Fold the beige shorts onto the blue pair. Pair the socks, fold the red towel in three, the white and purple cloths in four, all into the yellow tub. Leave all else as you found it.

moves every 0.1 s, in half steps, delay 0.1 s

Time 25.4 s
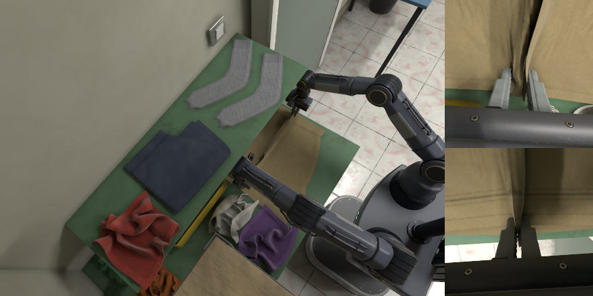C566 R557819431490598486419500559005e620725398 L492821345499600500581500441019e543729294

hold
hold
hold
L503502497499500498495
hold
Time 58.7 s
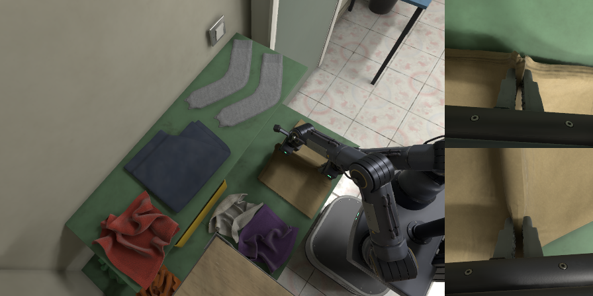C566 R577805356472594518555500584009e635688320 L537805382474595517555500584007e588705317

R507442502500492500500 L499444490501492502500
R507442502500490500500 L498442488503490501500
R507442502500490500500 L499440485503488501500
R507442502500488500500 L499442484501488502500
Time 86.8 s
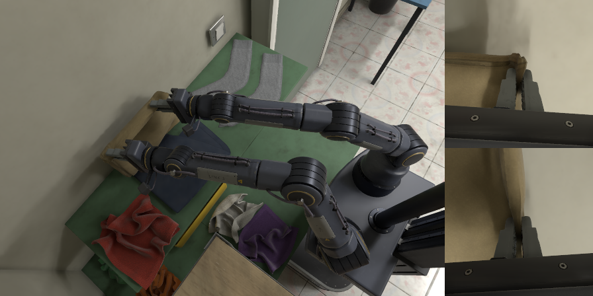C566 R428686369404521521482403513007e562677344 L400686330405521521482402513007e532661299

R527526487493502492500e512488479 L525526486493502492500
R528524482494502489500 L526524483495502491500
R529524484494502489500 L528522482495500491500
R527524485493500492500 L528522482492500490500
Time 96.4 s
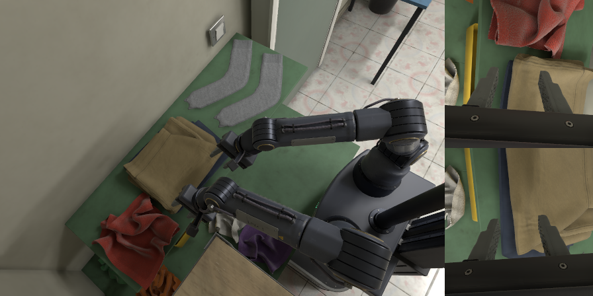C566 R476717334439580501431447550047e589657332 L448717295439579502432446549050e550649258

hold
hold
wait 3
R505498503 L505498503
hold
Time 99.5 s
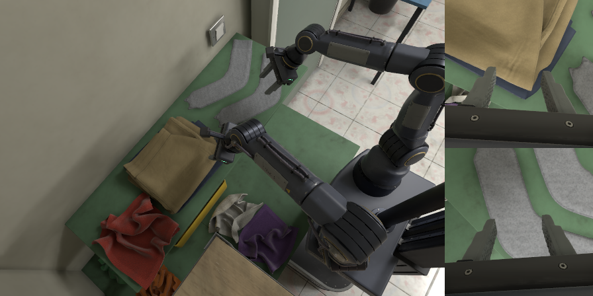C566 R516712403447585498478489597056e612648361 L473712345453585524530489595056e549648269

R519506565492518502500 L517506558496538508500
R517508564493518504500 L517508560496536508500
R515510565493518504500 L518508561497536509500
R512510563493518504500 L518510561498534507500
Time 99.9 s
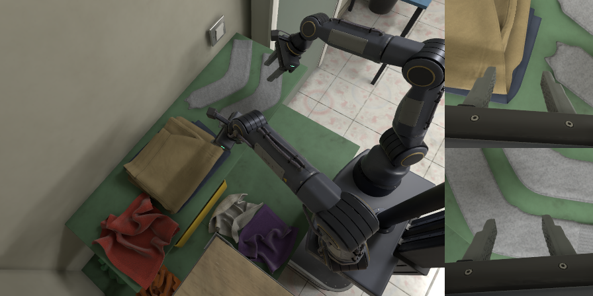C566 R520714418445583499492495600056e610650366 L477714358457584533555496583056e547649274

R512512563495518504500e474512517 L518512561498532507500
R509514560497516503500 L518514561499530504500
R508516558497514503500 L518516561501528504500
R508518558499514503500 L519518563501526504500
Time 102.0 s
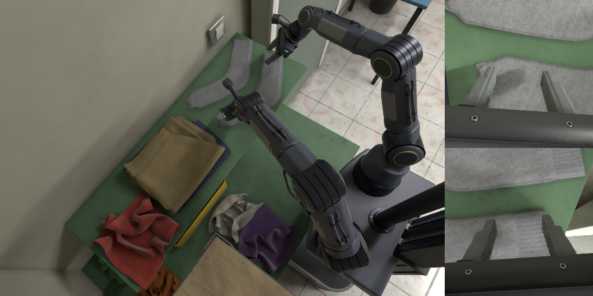C566 R522728446443582509515500599056e597658378 L485728390470582549586500552056e538657295

R510508497 L506508492
R514512498 L508512491
R514514498 L508514491
R510514497 L506514494
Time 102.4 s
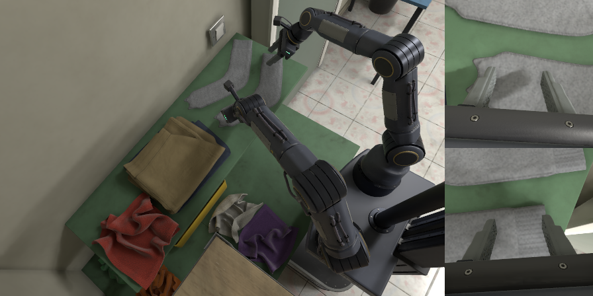C566 R524730446443582509515500599056e598658379 L486730389470582549586500552056e538657294

R505512496 L503514495
R503512497 L501512497
R501512497 L501510497
R501508497 L501508497
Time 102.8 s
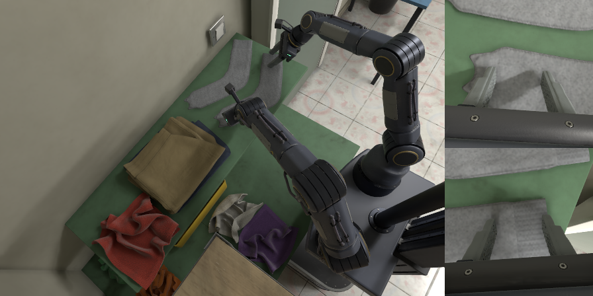C566 R525733446443582509516500599056e598658379 L486733389470582549586500552056e538657295

R501504497 L501506497
hold
R501498497500500500497 L501500497500500500497
R501498497500500500508 L501498497
hold
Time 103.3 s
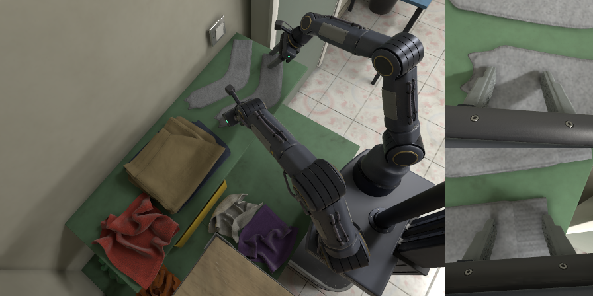C566 R525735446443582508515501599056e598658380 L486734389470582549586500552056e538657295

R501498497500500500490 L501498497502500499496
L501498497502500499509
hold
hold
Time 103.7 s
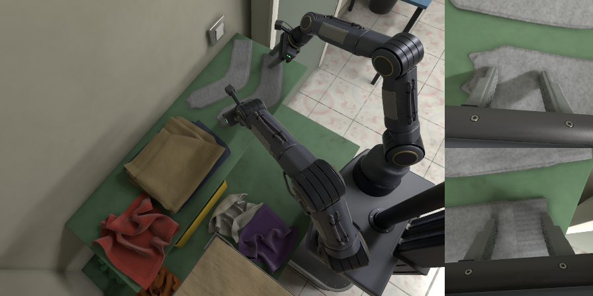C566 R525735446443582508516501599054e598658380 L487734389471582549586500552052e538657295

R501498497503500501506
hold
R501498497500500500500
hold
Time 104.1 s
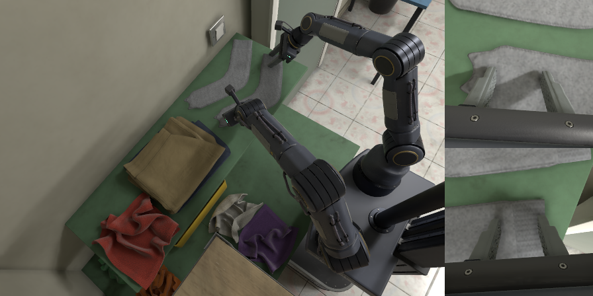C566 R525734446443582509516500599045e598658379 L487734389471582549586500552055e538657295

hold
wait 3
L501498496
L500500494
hold
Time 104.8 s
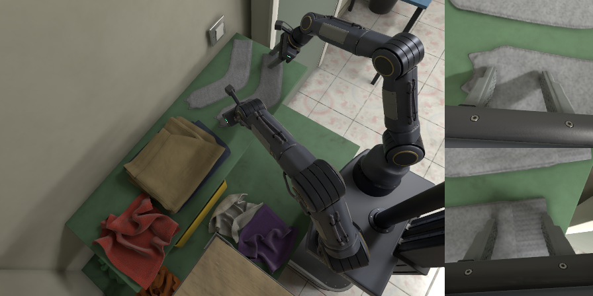C566 R525735446443582509516500599055e598658380 L486734388471582549586500552055e538657295

hold
L499498498
hold
R501500497 L501500497
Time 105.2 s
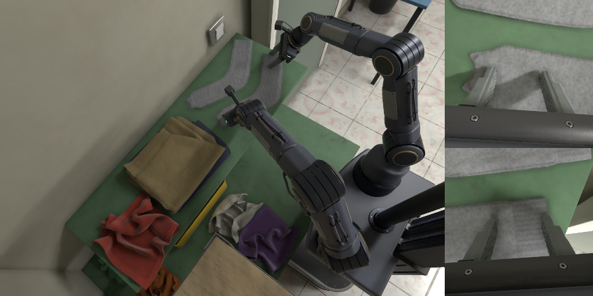C566 R525734446443582509516500599055e598658380 L486735388471582549586500552055e537657294

R501502497 L501502497
R501502497 L501504497
R501502497
hold
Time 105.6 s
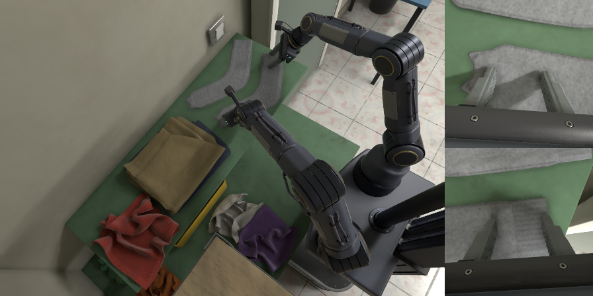C566 R525735446443582509516500599055e598658380 L486735388470582549586500552055e537657295

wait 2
R501502497
R501504497 L501504497
Re489504497
L501504497498500501500
hold
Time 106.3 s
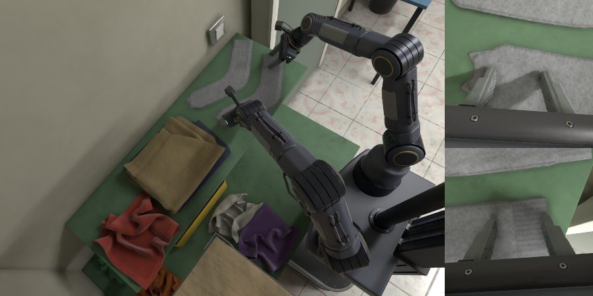C566 R525735446443582509516500599055e598658379 L486735388470582550586500552055e537657295

hold
R501504496499500498490 L502504499500500500490
R500504494499500498490 L504504499500500500490
R499504492500500500490 L506504500500500500490
R499504490 L509504501
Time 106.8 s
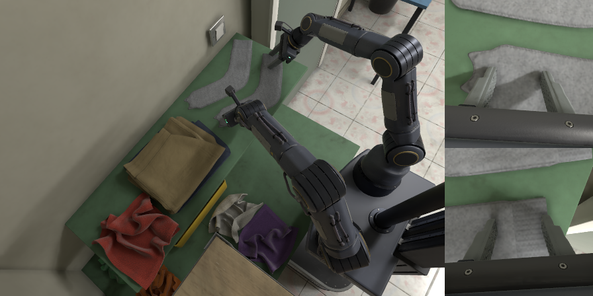C566 R524735446443582509516500599055e597658379 L486735388470581550586500552055e538657295

R501504489499500498490 L511504503497500499490
R500504487499500498490 L509504503497500499490
R500504487499500498490 L509504503499500498490
R499504490500500500490 L509504501500500500490
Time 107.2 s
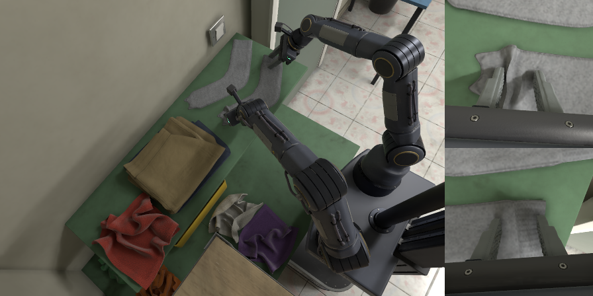C566 R524735444443582509516500599037e598657378 L488735389470582549586500552035e538657296

R499504490498500501490 L511504503500500500490
R500504487497500499490 L511504501498500501490
R500504487499500498490 L509504501
R498504488500500500490 L509504501499500498493
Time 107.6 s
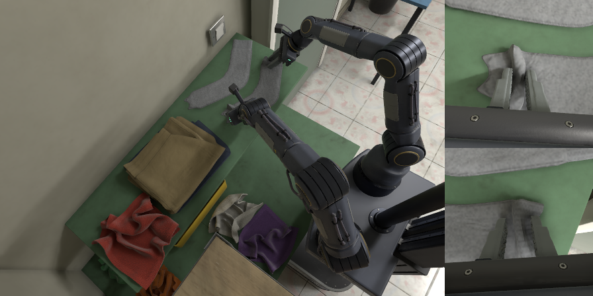C566 R524735443443582509516500599025e598657377 L489735390470581549585500552015e539657296

R498504488500498500490 L511504503
R500504487499498498490 L509504501499500498495
R501504489 L509504501
R499504492499500498492
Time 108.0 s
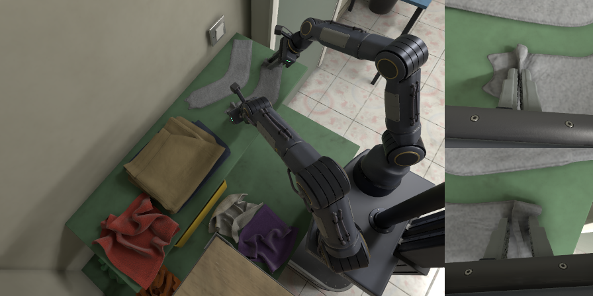C566 R524735441443582509515500599017e599656376 L490735391470582549585500552003e540657297

R500504494498500501493 L506504500
hold
R501504496499500498495
R501504496499500498500
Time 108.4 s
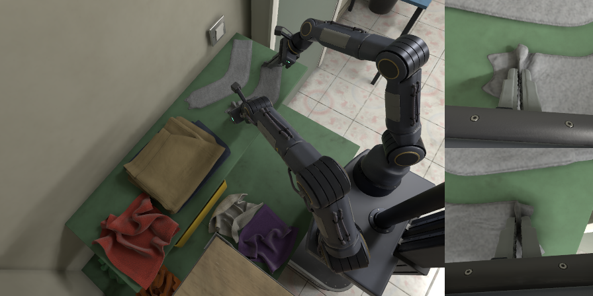C566 R524735441443581509516500599006e599656376 L491735391470582549585500552003e540657297

hold
hold
R501496496 L503496497
R501484496 L504486499
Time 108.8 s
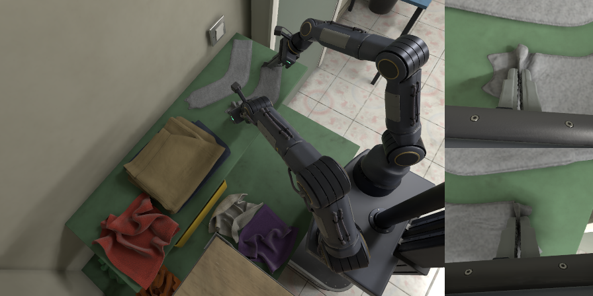C566 R524735441443582509516500599004e599656376 L491735391470582549585500552003e540657297

R501470496 L504470499
R501460496 L504458499
R501456496 L504456499
R499456496 L502458499
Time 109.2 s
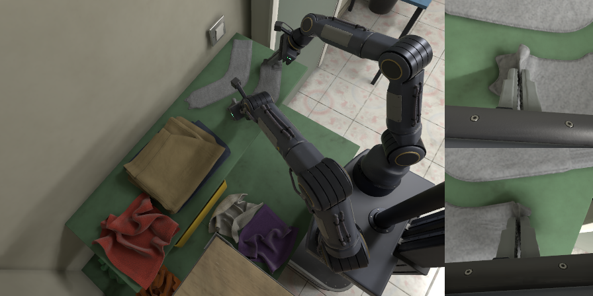C566 R524729440443582509516500599004e600655375 L492729391471582549585500552003e541656295

R499456496 L502458499
R501458497 L499456498
R500454500 L499454498
R496454501 L498454501
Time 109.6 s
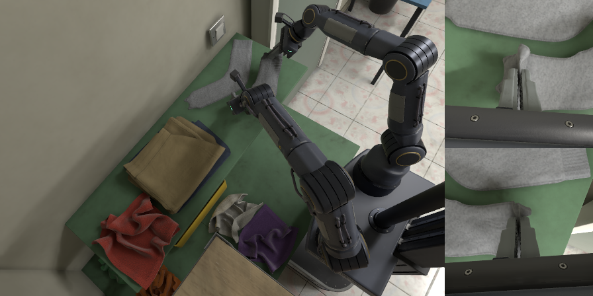C566 R523720440443582509516500599004e602654373 L491719392471582549585500552003e542655293

R492452502e486502496 L493454504
R489454506 L487454506
R485460507 L484460509501500502500
R485472511 L485472511
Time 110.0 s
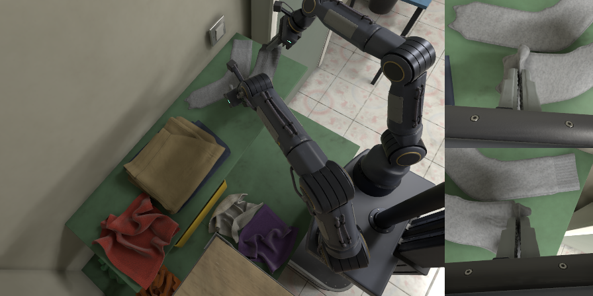C566 R521709441443582509516500599004e601654373 L489709393470582549586500552003e541655293

R480486515 L481486513
R476494516 L476494516
R469498521 L469498521
R466498524 L466498524
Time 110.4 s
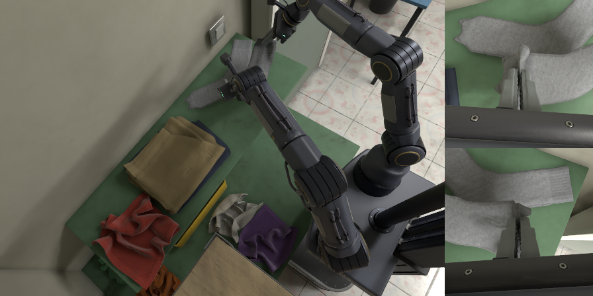C566 R516707445443582509516500599004e596657375 L485707397470582549586500552003e539658297

R465500522 L465500522
R469502521 L471504520
R474508517 L474510517
R478518516 L478518516
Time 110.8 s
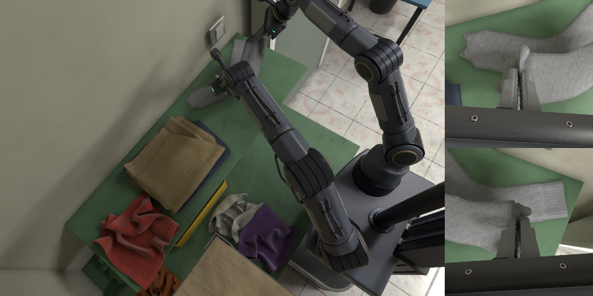C566 R509708450443582509516500599004e589663381 L477708402470582549586500552003e535663304

R479528513 L479528513
R481534513 L479534513
R481536513 L479536513
R481534513 L481534513
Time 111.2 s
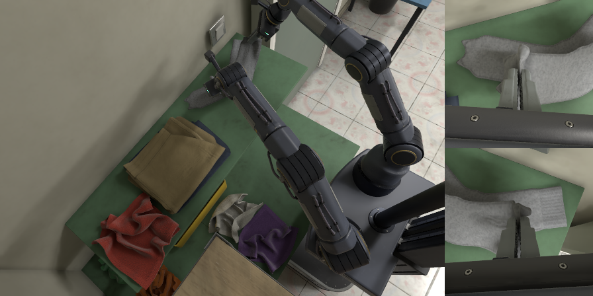C566 R504714454443582509516500599004e584668385 L472714406470582549586500552003e531667309

R481532513 L481534513
R479530513 L479530513
R479530513 L479530513
R479528513 L479528513
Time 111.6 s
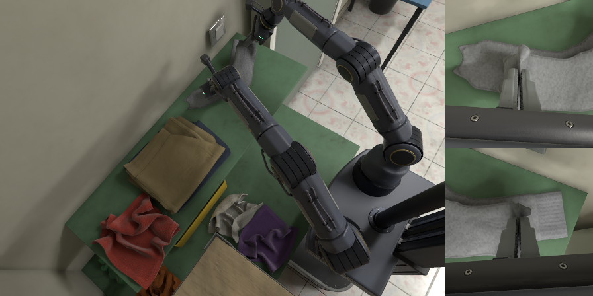C566 R499722457443582509516500599004e580673388 L468722409470582549586500552003e528672313

R485522511 L484522509
R489514506 L491514505
R496506499 L496506499
hold
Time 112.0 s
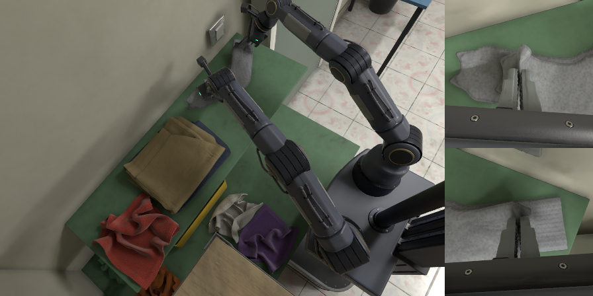C566 R496726460443582509516500599004e577678392 L464726412470582549586500552003e525677316

hold
hold
R502502499 L499502498
R500506500 L499506498
R498510501 L497510499
